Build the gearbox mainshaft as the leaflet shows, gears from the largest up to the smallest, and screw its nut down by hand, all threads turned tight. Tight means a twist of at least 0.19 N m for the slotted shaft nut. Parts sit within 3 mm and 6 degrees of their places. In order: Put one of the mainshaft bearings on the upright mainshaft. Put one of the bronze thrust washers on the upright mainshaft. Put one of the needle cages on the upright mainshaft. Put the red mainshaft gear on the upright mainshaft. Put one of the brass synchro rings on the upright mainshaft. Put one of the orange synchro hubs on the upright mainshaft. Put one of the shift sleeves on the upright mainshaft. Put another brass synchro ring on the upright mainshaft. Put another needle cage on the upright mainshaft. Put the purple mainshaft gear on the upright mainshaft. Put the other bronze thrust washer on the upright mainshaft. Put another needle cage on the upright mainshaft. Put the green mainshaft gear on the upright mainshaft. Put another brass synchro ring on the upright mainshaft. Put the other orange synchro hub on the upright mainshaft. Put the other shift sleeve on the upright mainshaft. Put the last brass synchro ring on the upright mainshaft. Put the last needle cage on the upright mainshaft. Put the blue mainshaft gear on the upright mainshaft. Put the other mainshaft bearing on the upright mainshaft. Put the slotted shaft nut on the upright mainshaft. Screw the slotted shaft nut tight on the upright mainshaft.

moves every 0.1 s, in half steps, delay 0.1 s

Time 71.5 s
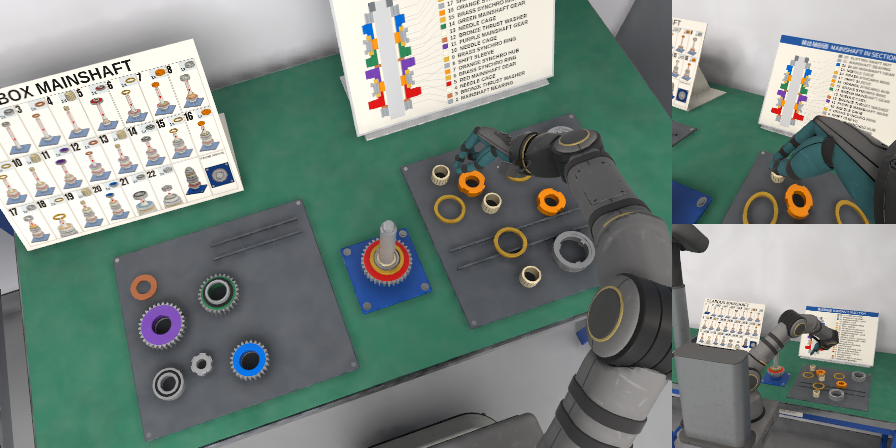C565 R541718373444582488479501598000t513532605i514544605m505537562e568645285

R544528506500534500500t500481500i499520500
R542528506500536500500t500480500i500519500
R542528504500538500500
R542528504502538500500
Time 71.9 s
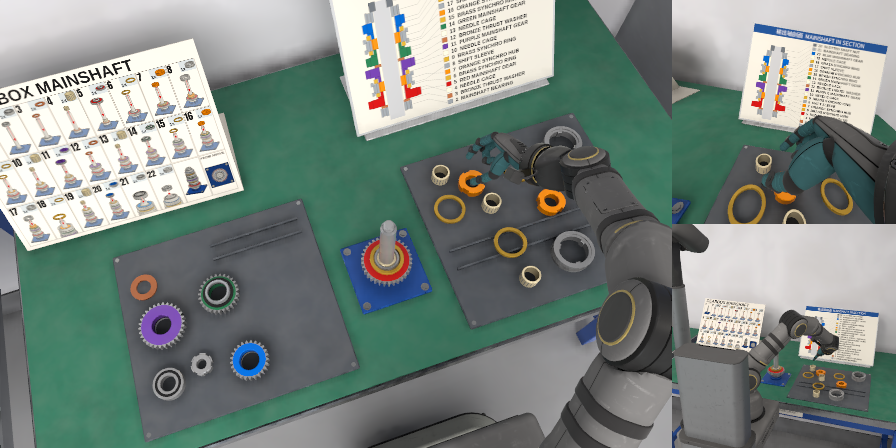C565 R548722374442581497495500600024t513514605i513565606m505536562e570645283

R544528504502538500500
R546530506500534500500
R548532506498526500500
R540528506500518498500
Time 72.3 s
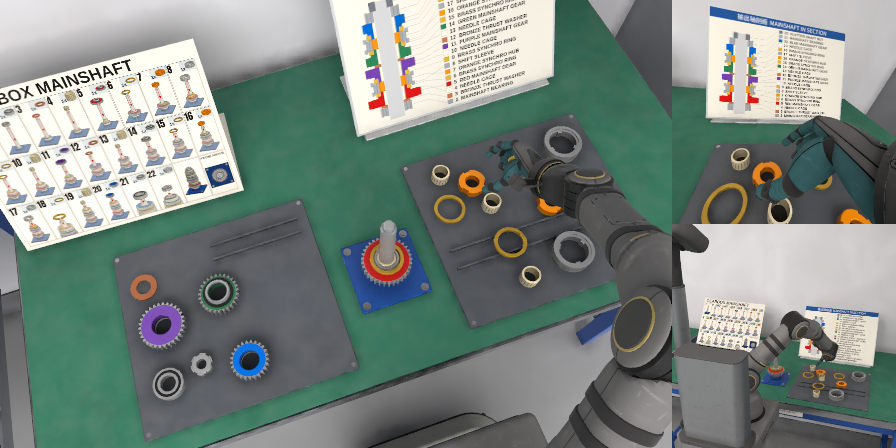C565 R556727376443581511519500598040t513503605i513575606m505536562e573645281

R526516505
R508506502
R502500500500500500500
hold
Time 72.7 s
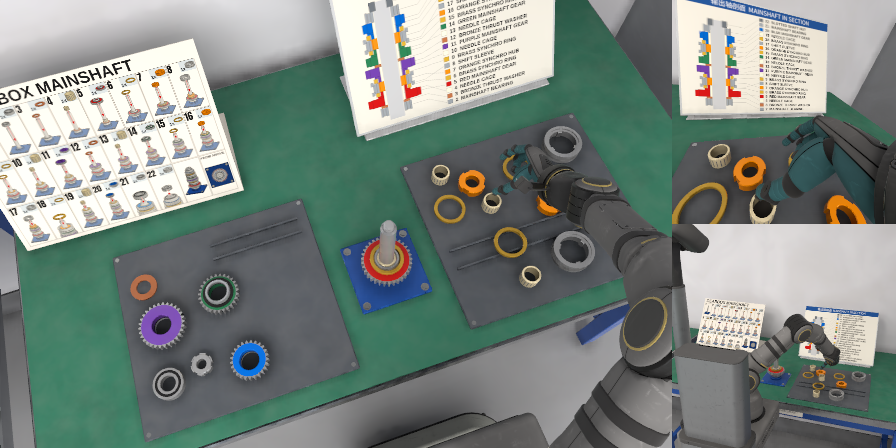C565 R562731377445582517529500596041t513503605i513576606m505536562e576647282

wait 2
R488514505500498500500
R478530509500496500500
R467546512500494500500
R463552514500494500500
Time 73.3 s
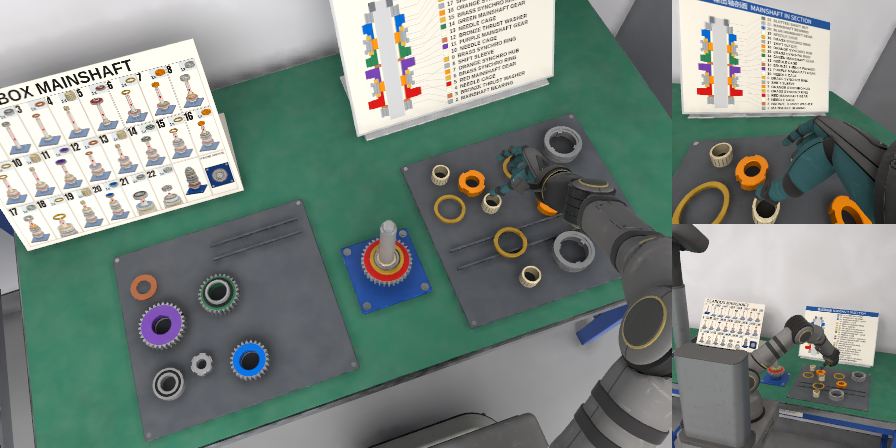C565 R560734377444581516528500596041t513503605i513576606m505536562e577649283

R465550512
R469542511500498500500
R478530505
R484520503
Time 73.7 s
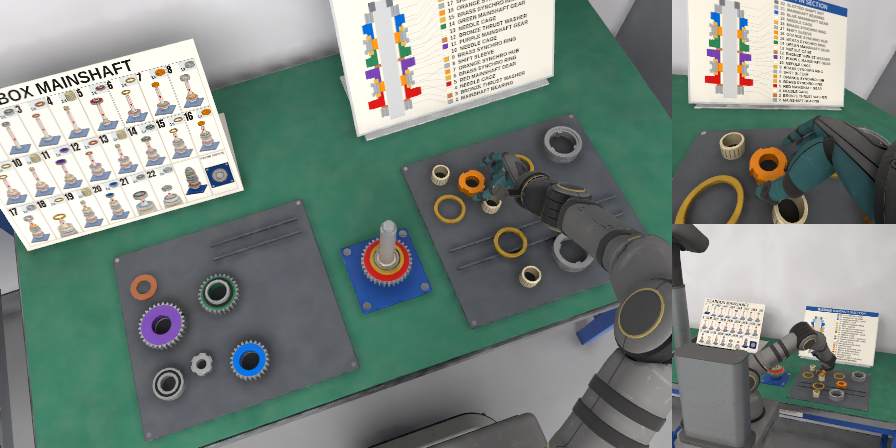C565 R554743379444581514525500597041t513503605i513576606m505536562e579656287

R492512502
hold
R500500502
Rt500501500i500499500
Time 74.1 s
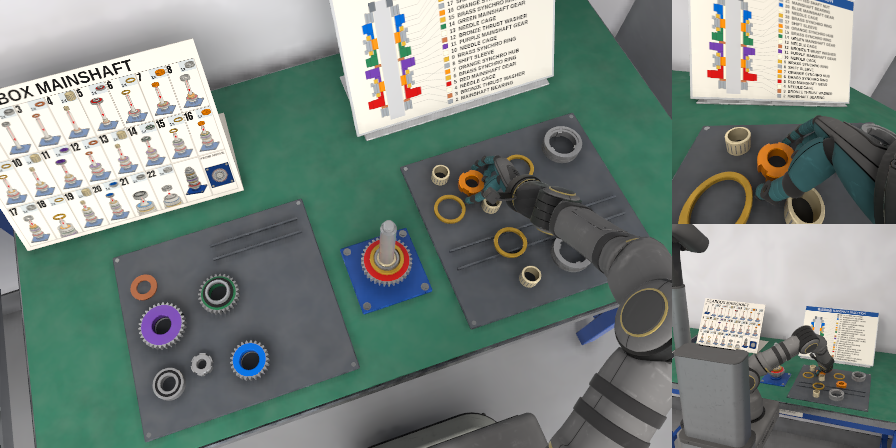C565 R552746380444581514525500597041t513503605i513576606m505536562e581659287

Rt500504500i500497500
hold
Ri500497500
Rt500503500i500496500
Rt500503500
Rt500503500i500496500
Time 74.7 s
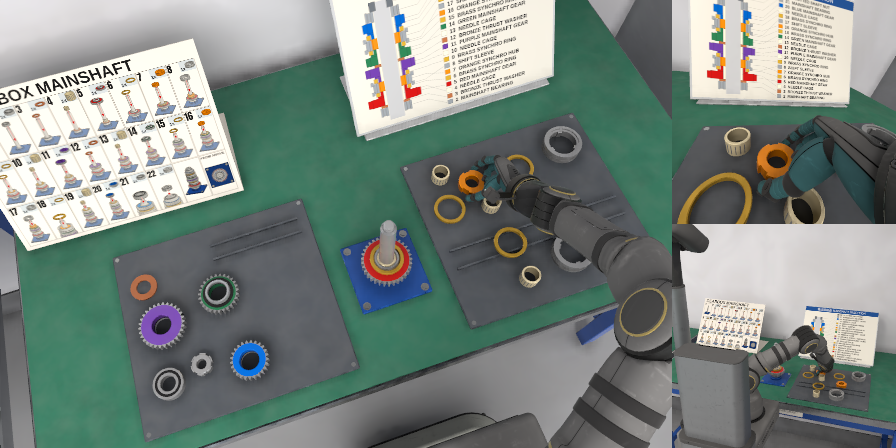C565 R552745380444581514525500597034t513507605i513571606m505536562e581659287

Rt500503500i500496500
Rt500503500i500496500
Rt500499500i500500499
Rt500506499i500494499m500500499
Rt501512499i501488499m500500497
Rt501517498i501484498
Rm500500497
Rt501518497i501483497m500500497
hold
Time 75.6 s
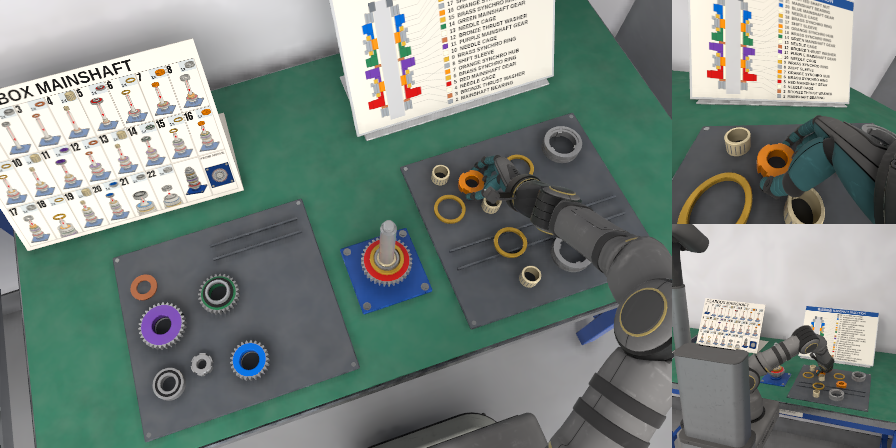C565 R552745380444581514525500597029t513510605i513567605m505537559e581659287

Rm500500497
Ri502482497
R500496500
R498484498m500500498
R496466496
R491446490500498500500
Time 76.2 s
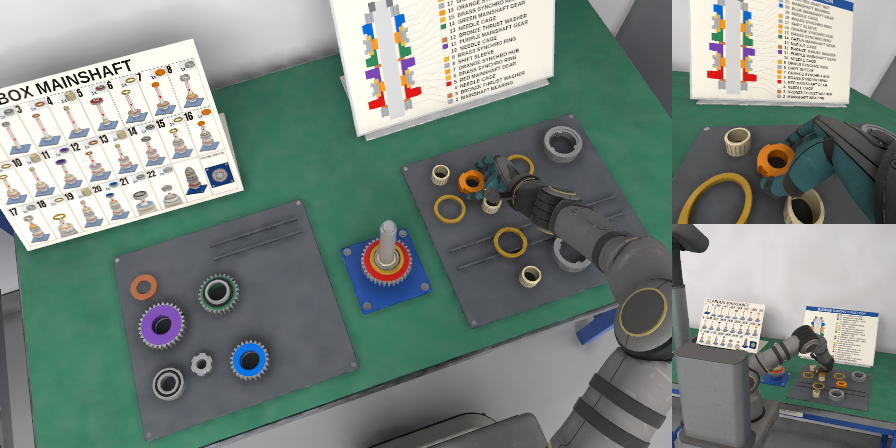C565 R552745380444581514525500597029t513511604i513567605m505537555e580658287

R483430483500494500500m500501498
R467416470500488500500
R456406458500482500500
R448400449500476500500
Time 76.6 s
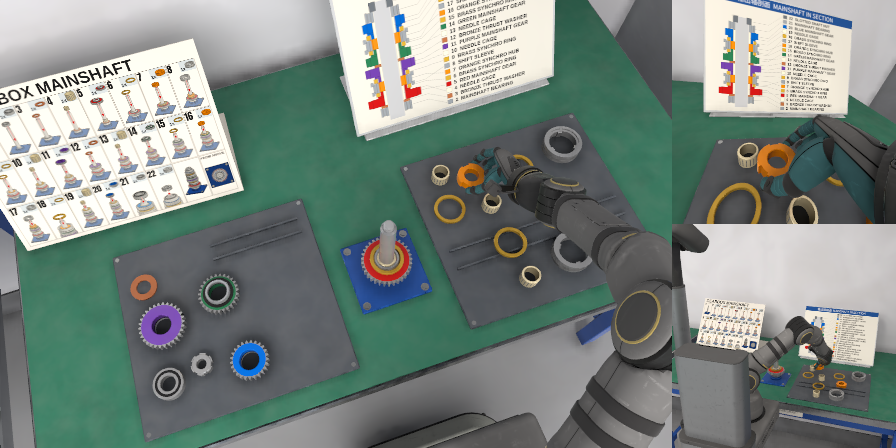C565 R549733377443581513522500598029t512511604i513567605m505537553e575648284

R445398447498472500500
R443398447498468500500
R443398445498468500500
R443398445500466502500
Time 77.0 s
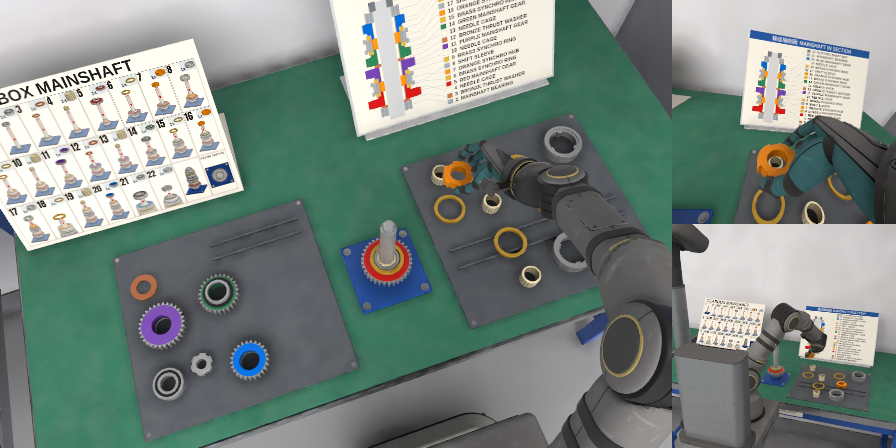C565 R539715368442582504506500600029t512511604i513567605m505538553e565635275

R441400443500466502500
R433412437498468500500
R425430430498468500500
R418458424498472500500
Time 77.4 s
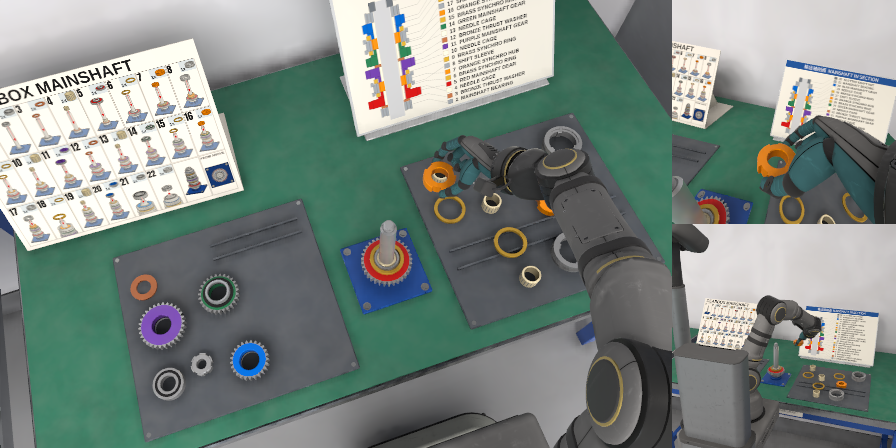C565 R528698357443582492486500599029t512511604i513567605m505538553e557628264

R418484422500476502500
R427502430500482502500
R445508445
R468506468498494500500
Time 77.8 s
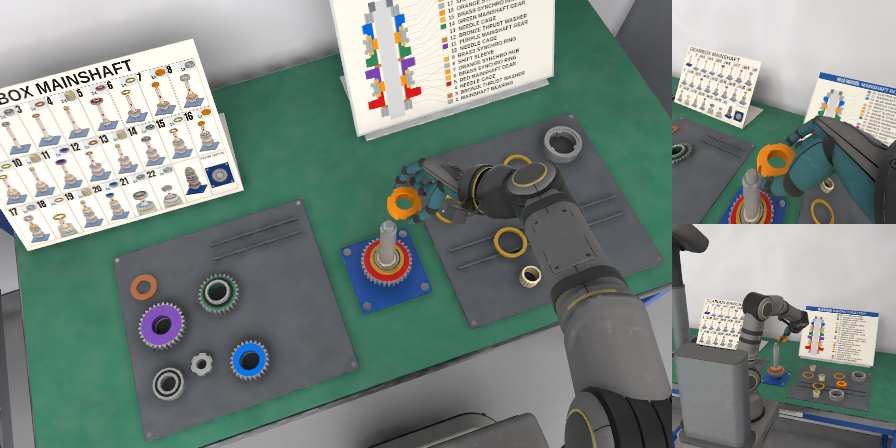C565 R514693343445582484471500596029t512511604i513567605m505538553e550624255

hold
hold
R502500502
hold
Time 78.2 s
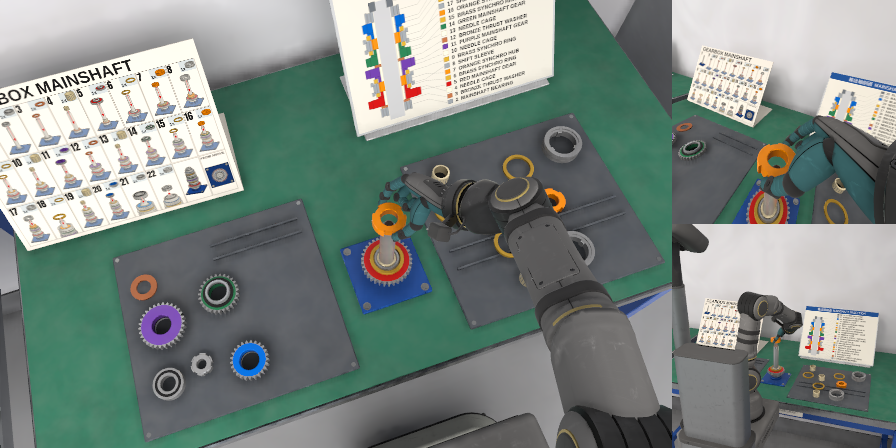C565 R510694339445582482469500595029t512511604i513567605m505538553e548623253

hold
hold
R502498502
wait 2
R500510502
R500522504
R500532502
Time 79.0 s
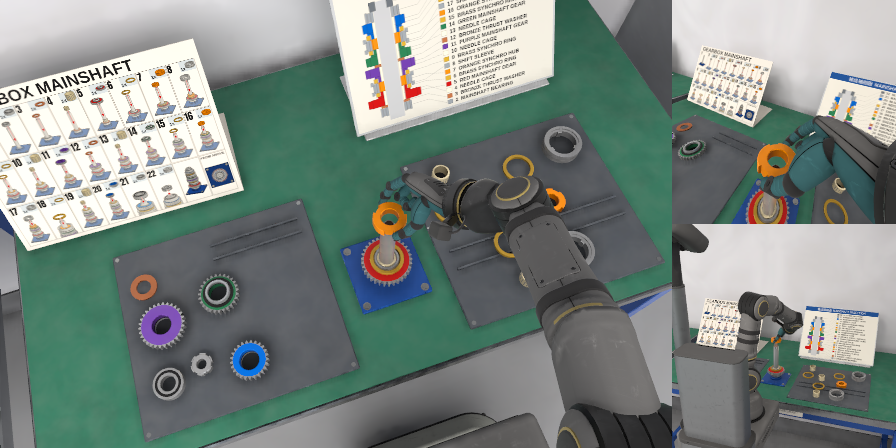C565 R510694339445581482469500595029t512511604i513567605m505538553e548623253

R502536502
R502538500
R502542500
R500558502
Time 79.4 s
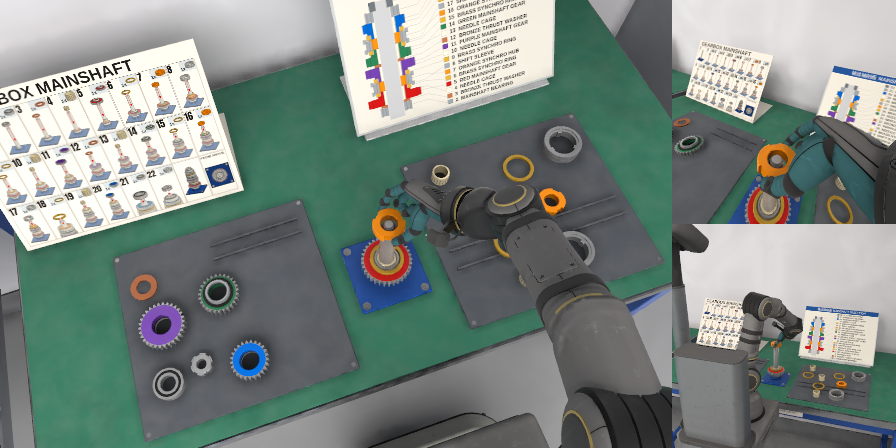C565 R510701339445581481469501595029t513510604i513567605m505538553e550624257

R500572502
R502586502
R502588502
R502584500
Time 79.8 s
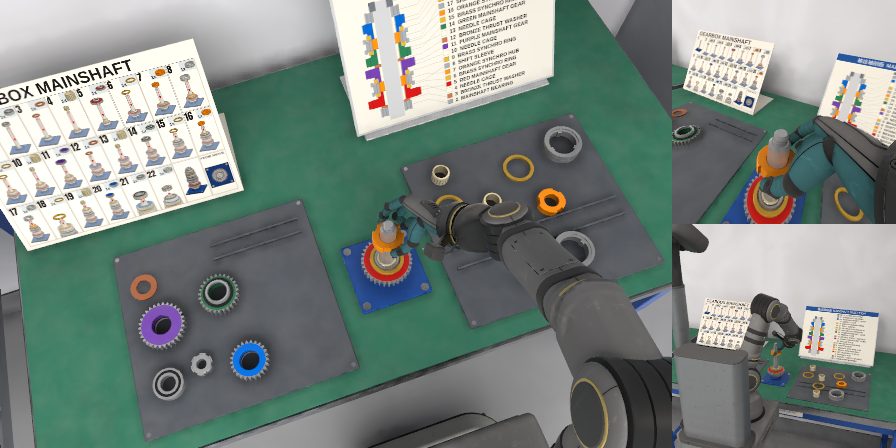C565 R510713339445581481469501595029t513510604i513567605m505538553e554627264

R502572500
R500556500
R500540500
hold
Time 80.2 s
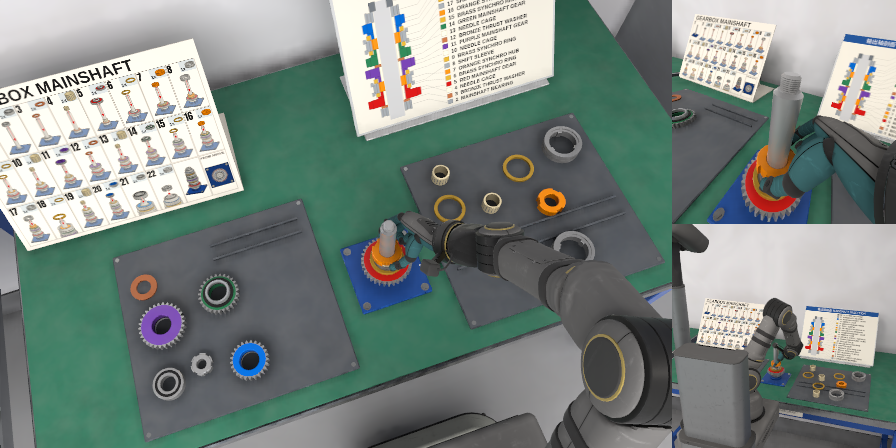C565 R510727339445581481469501595029t513510604i513567605m505538553e560633273

R502508500
hold
hold
hold
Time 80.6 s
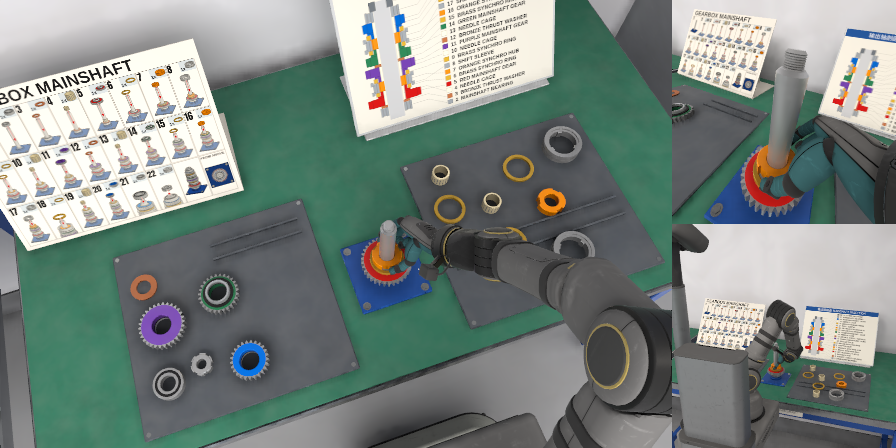C565 R510730339445581482469501595029t513510604i513567605m505538553e562634275

Rt500509499i501492499
Rt500499500i500499500
Ri500501500
Rt500498500i500501500
Rt500498500i500502500
Rt500498500i500503500
Rt500496500i500506500m500499504
Rt500497500i500504500m500500505
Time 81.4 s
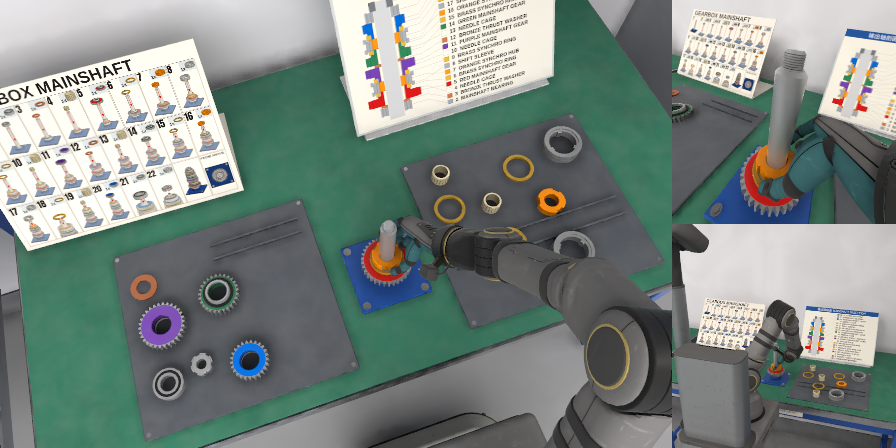C565 R510730339445581482469501595035t512507604i513570605m505538553e562634275

Rm500500506
Rm500500505
Rm500500504
Rm500499503
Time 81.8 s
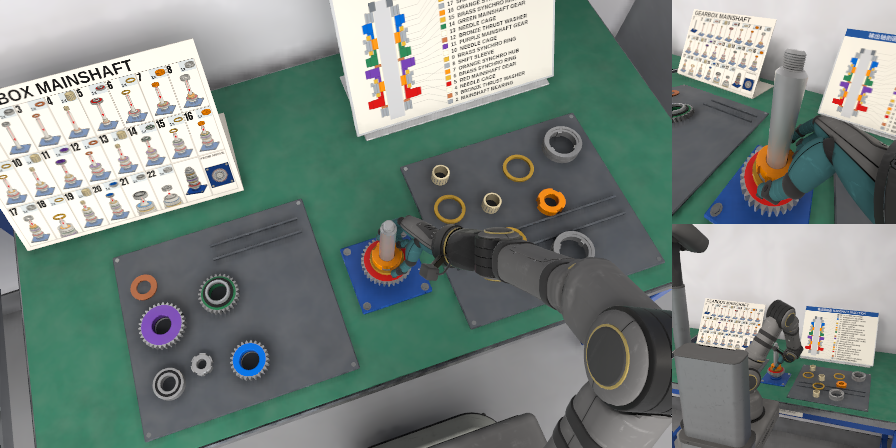C565 R510730339445581482469501595039t512504604i513574605m505537559e562634275

hold
Rt500501500
Rm500500501
hold
R508488504
R522470509
R547458514502504500500t500495500i500506500
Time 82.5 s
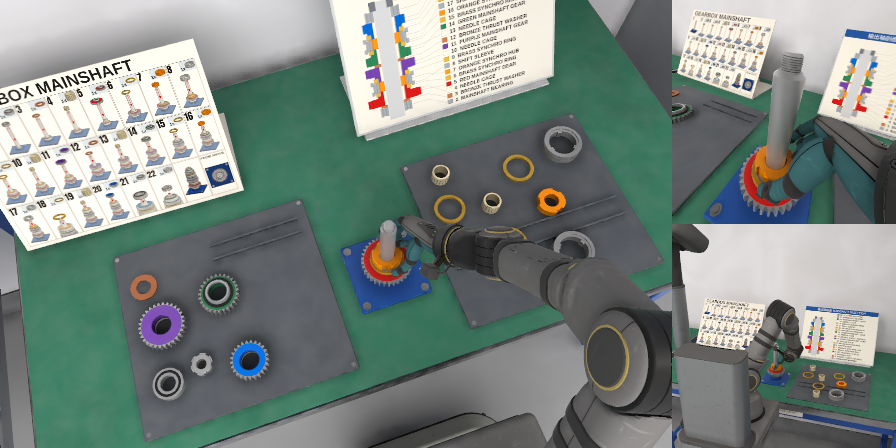C565 R511729339445581482469501595038t512504604i513574605m505536562e562634274

R579460518500510500500t500489500i500511500
R605472515500518500500t500488500i500511500
R622488508500524500500i500507499
R628502500500528500500
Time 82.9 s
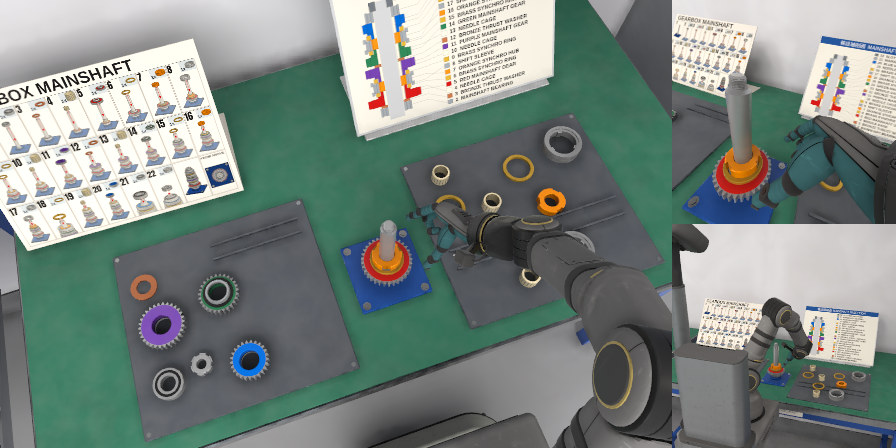C565 R525722342444582486476500597055t512494604i513585605m505536562e561631269

R630510496500530500500
R630514494500532500500
R631514492500534500500
R631514490500536500500
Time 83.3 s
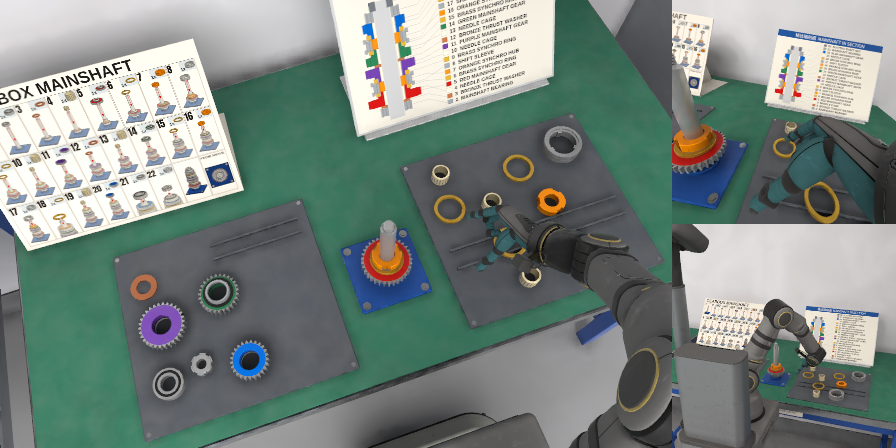C565 R546724342442581496493500600056t512492604i513585605m505536562e566630266

R631514492500536500500
R629514492498536500500
R628514494498534500500e538514492
R629514492500532498500
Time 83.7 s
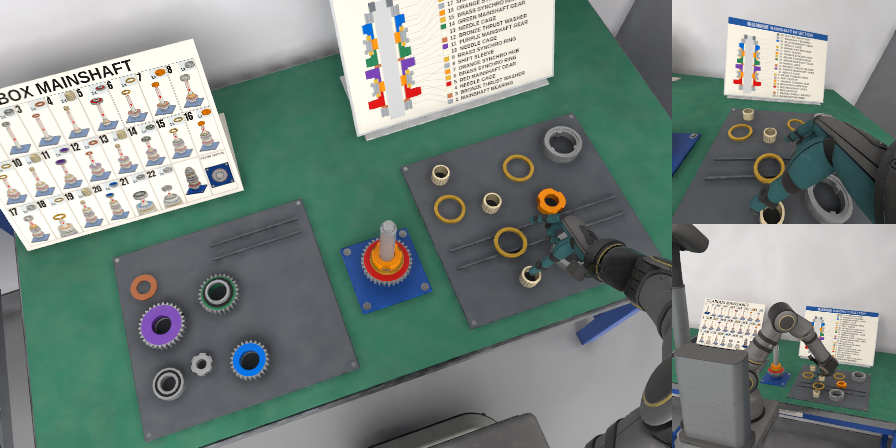C565 R573727340442581510518500598056t512492604i513585605m505536562e571632264

R629514492500530498500
R620512494500524498500
R602510497500516500500
R572508498500510500500
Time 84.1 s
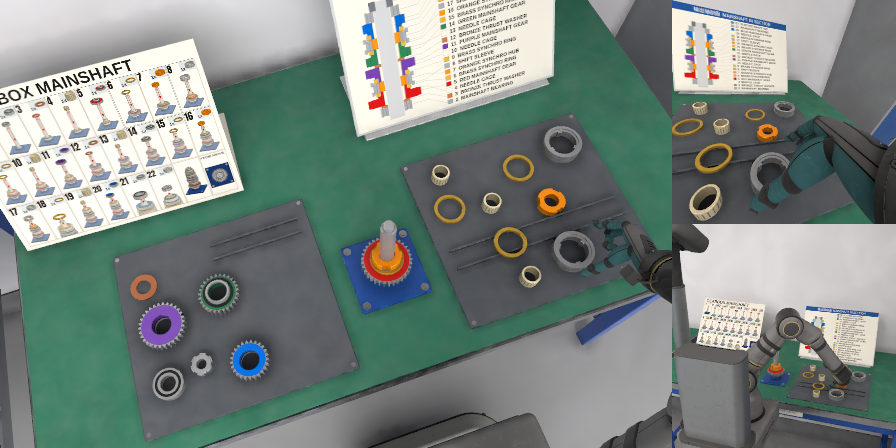C565 R596729339445581520534500594056t512492604i513585605m505536562e579636263

R538504498
hold
hold
hold
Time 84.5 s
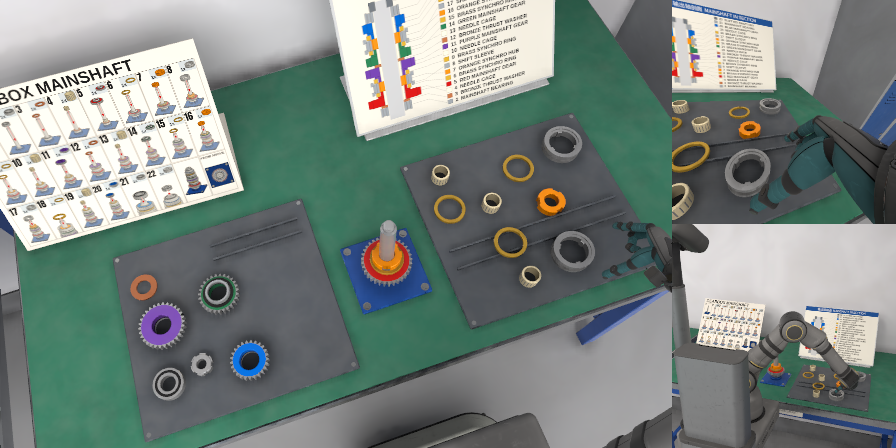C565 R603730339446581521537500593056t512492604i513585605m505536562e582638264

R500500502
hold
R492508504500504500500
R480522509500512500500
R469536513500520500500
R461548516500526500500
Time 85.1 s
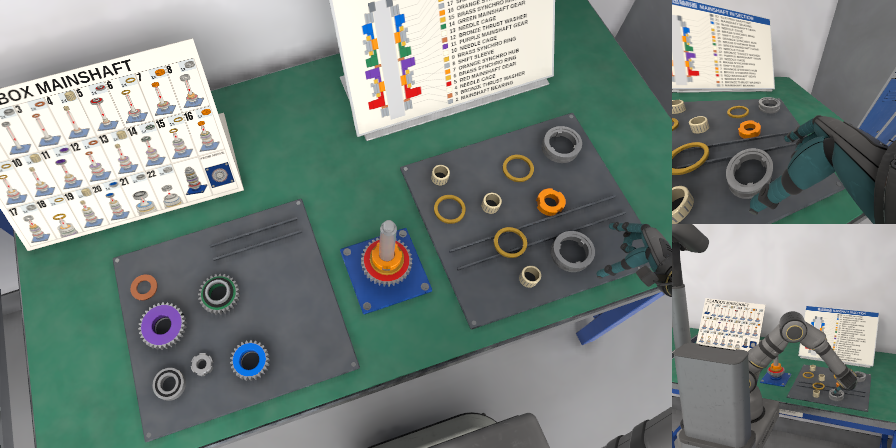C565 R601732340447581524541500591056t512492604i513585605m505536562e582638264

R461552514500524498500
R463550514500516500500
R471540513
R479528511500502500500
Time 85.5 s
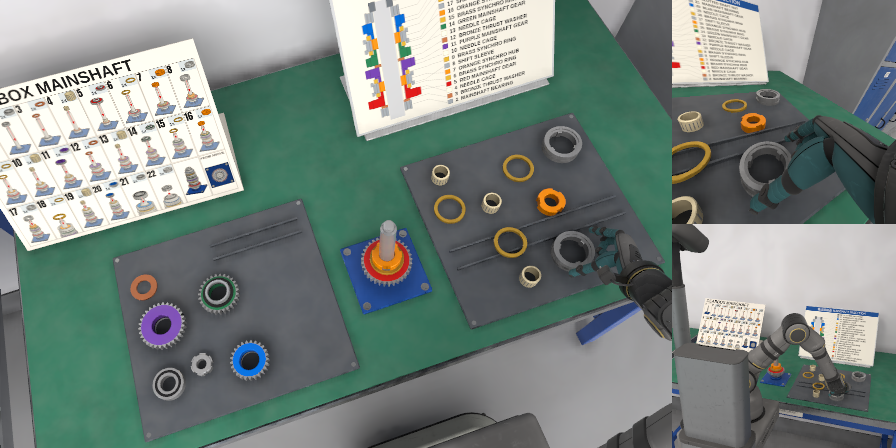C565 R594741343450581531553500585056t512492604i513585605m505536563e583640265

R490518507
hold
hold
hold
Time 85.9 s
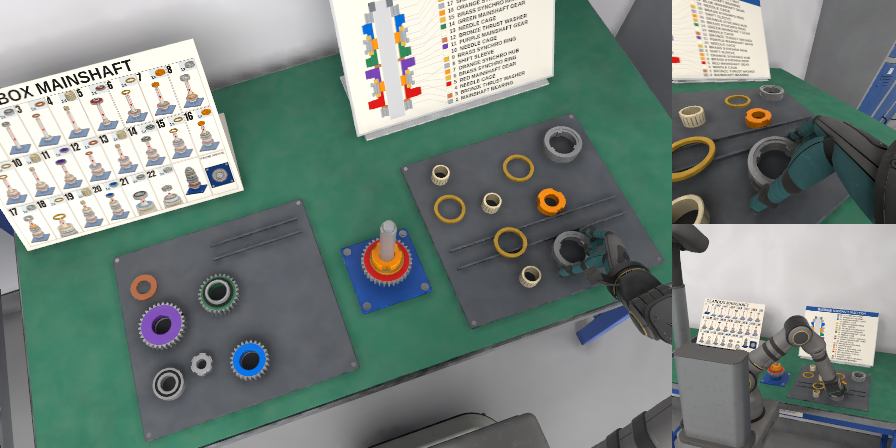C565 R593744344451581531553500585056t512492604i513585605m505536563e585643268

Rt500507500i500496500
Ri500496500
Rt500506500i500498500
Rt500501500i500504499
Rt501505501i500501500m500500499
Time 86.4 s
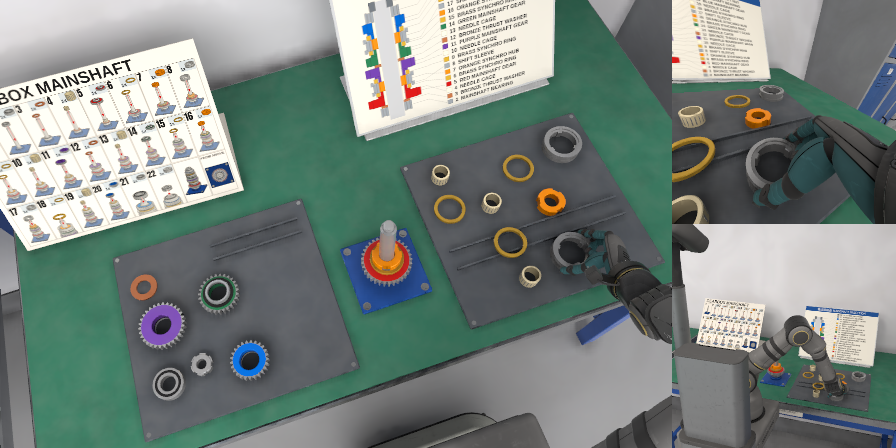C565 R593744344451581531553500585048t512497604i513580606m505536563e585643268

Rt501509502i500495501m500500497
Rt500511502i500492502
Rt500510501i500492501m500500497
Rm500500497
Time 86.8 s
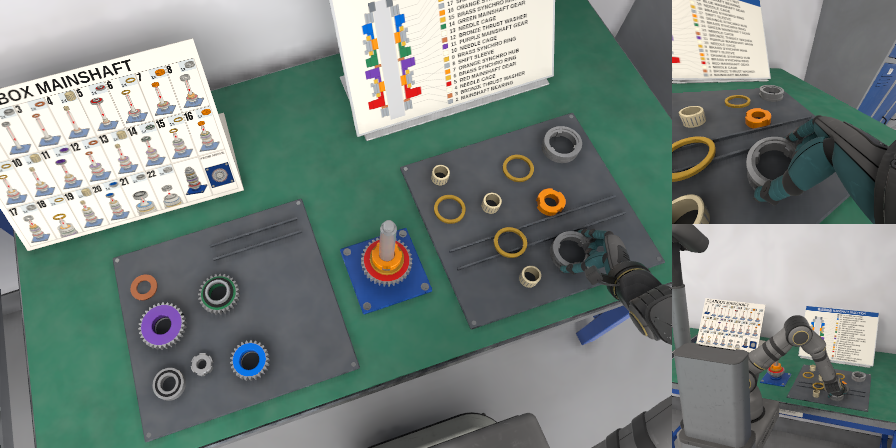C565 R593744344451581531553500585044t513501605i513579607m505536560e585643268

R498500500
Rm500500497
hold
hold
Rt500505501i500498501
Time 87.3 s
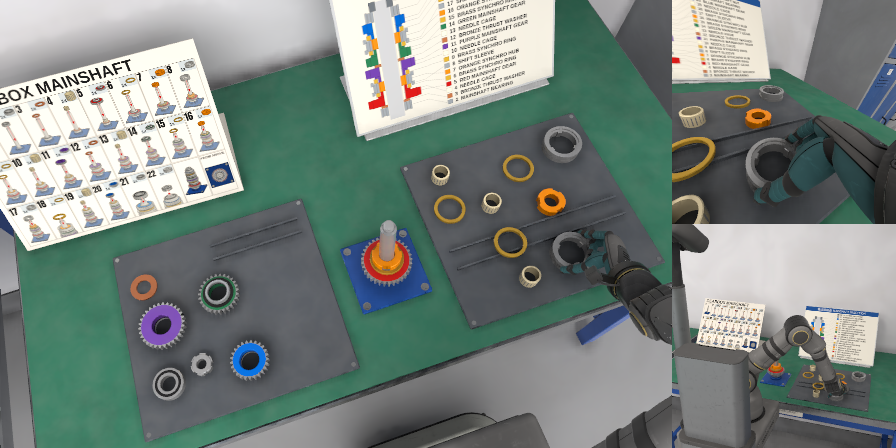C565 R593744344451581531553500585046t512499605i513579607m505537556e585642268

Rt500501500i500501500m500500501
Rt500499500
Rt500499500i500503499
Rt500498500
Rt500498500
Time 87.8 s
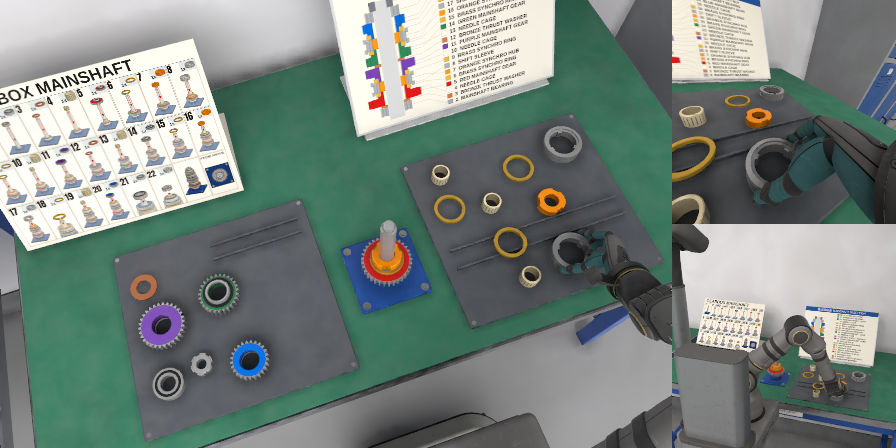C565 R593744344451581531553500585048t512498605i513580607m505537557e585642268

Ri500503499
hold
Ri500504499
Ri500504499
Rt501504500i500506498m500500506
hold
Rt501500500i500504499
Rt500502500i500499500m500500501
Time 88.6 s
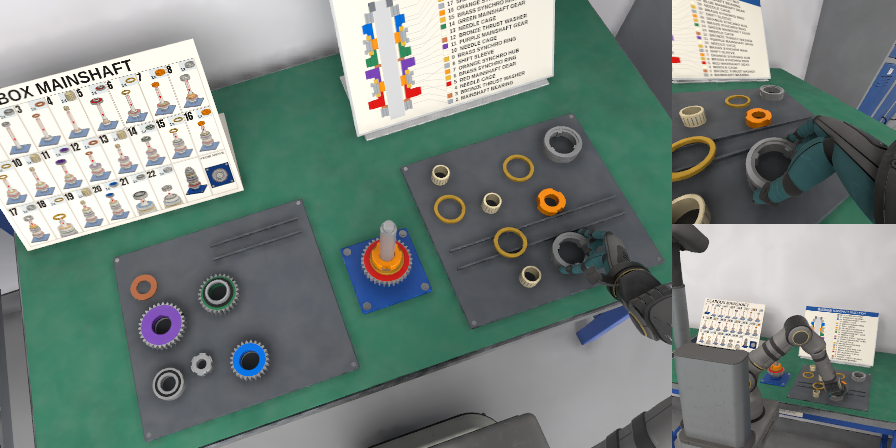C565 R592744344451581531553500585048t513499605i513582606m505536562e585642268

Rt500506501i500494501m500500498
Rt500510502i500491502m500500497
Rt500508501
Rt501508501i500493501m500500497
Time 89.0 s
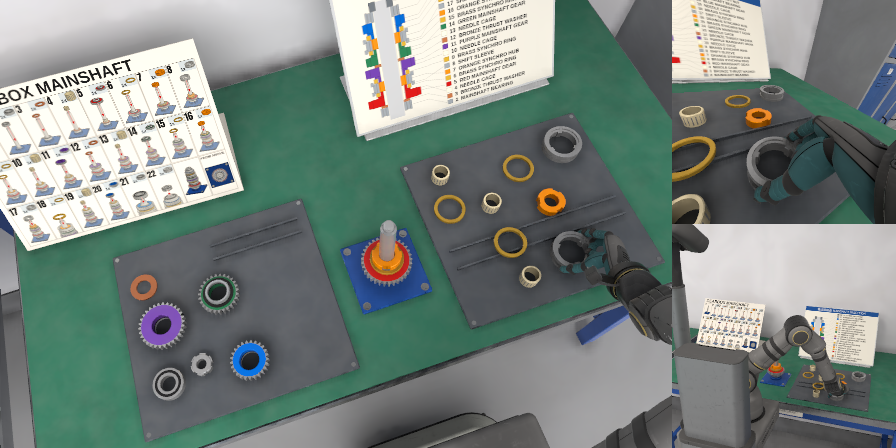C565 R593744344451581531553500585044t512501606i513579607m505536560e585642268

Rt501507500i500492501
Rm500500497
Ri500494500
Rt501508500m500500497
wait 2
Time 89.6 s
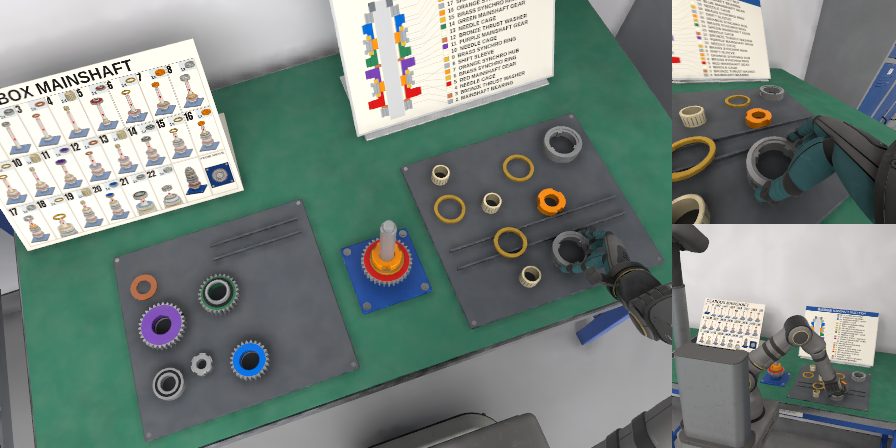C565 R592744344451581531553500585044t513501605i513578606m505537556e585643268

Rt500504501i500497501
Rt500500501i500499500m500500501
Rt500499500i500500501
Rt500498500i500501500
Rt500497500i500502500
Rt500496500i500502500
Rt500497500i500503500
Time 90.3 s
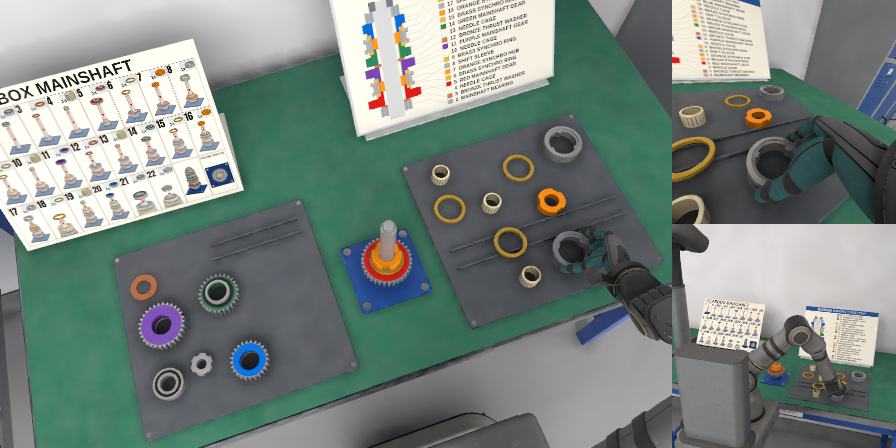C565 R593744344451581531553500585047t512499605i513580606m505536556e585642268

hold
Rt500502499i500499499m500500507
Ri500497499
Ri500496499
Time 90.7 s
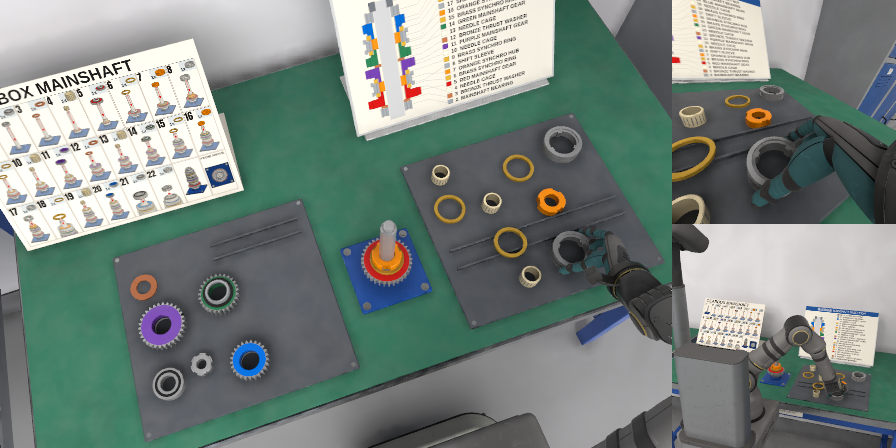C565 R593744344451581531553500585050t512497605i513582606m505536557e585642268

Rt500503500i500495500
Rt500505500i500494500
Ri500498500
Rt500503500i500496500
Rt500507501i500491501m500500498
Rt501511501i501487501m500500497
hold
Rt501512500i501488500m500500497
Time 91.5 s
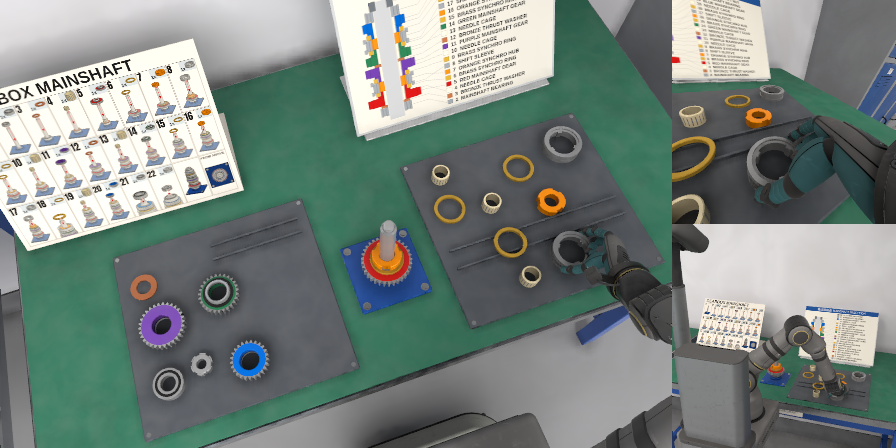C565 R593744344451581531553500585044t512500604i513576605m505537561e585643268

Rm500500497
hold
hold
Rt501511501m500500497
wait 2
Rt501512501m500500498
hold
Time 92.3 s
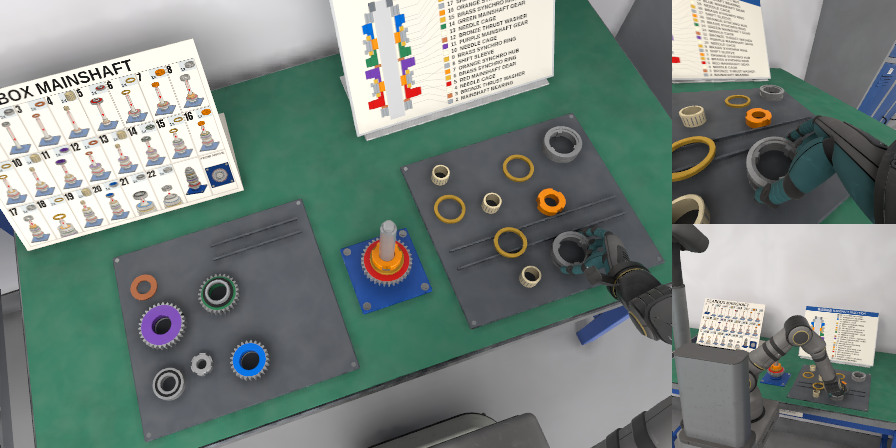C565 R593744344451581531553500585044t512500604i513576605m506537554e585643268

hold
R496482500t502518501i501483500m500501499
R492464500t502523500i501479499
R480446499500494500500i501478499
R466436498500486500500t502523499
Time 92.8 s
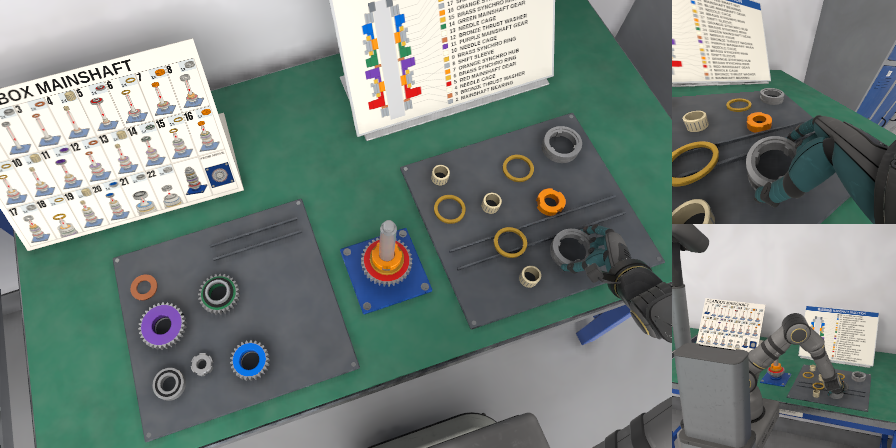C565 R592741344451581531553500585043t512501605i513575605m505538553e583641267

R450430500500474500500t502523499
R438432501500466500500
R434440499500460500500
R436446499498458500500
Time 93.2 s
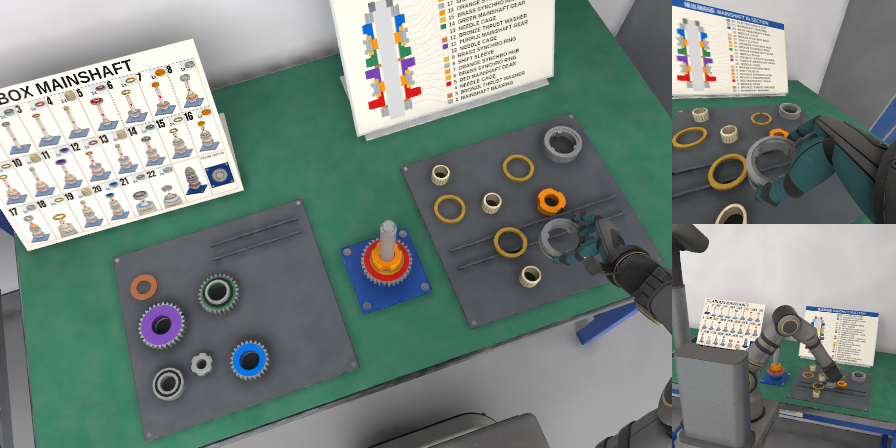C565 R582729343447582523538499592042t512501605i512575605m505538553e576634263

R440450499498456500500
R444452501500456502500
R444454501500456502500
R446454501500456502500
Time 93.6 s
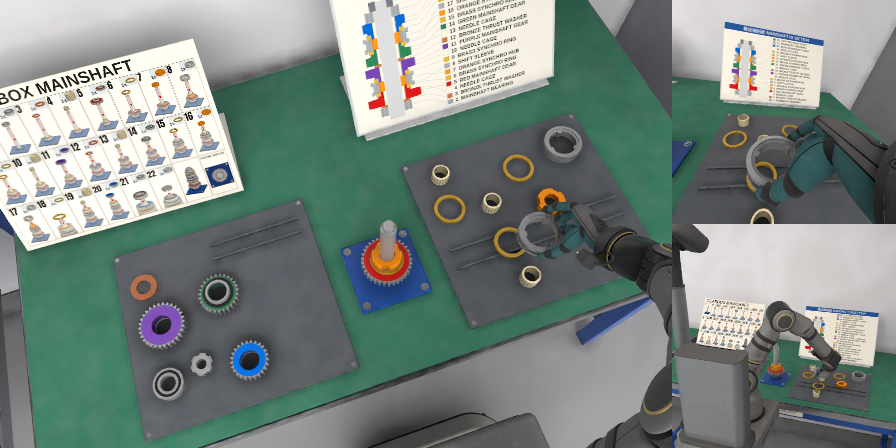C565 R571720343443582507512500599042t512501605i512575605m505538553e570631262

R446456501500456500500
R448458499500458500500
R450458500500458500500
R450458502500458500500
